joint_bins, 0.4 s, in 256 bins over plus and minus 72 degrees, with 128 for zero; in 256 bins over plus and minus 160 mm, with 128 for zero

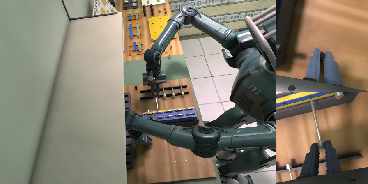R joints 116 40 -117 98 -58 63 137, 479 -127 94, 0 34 -94, 100 -1 0, 13. L joints 101 6 -121 47 -50 94 33, 538 94 40, -34 0 -94, 1 100 0, 9. Torso joints 249. Base. Camera 522 566 969, 4 -64 -77, -99 7 -11

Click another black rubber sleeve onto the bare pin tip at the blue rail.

128 128 128 128 128 128 128 0 147 144 126 176 113 97 125 18 128 128 128 128
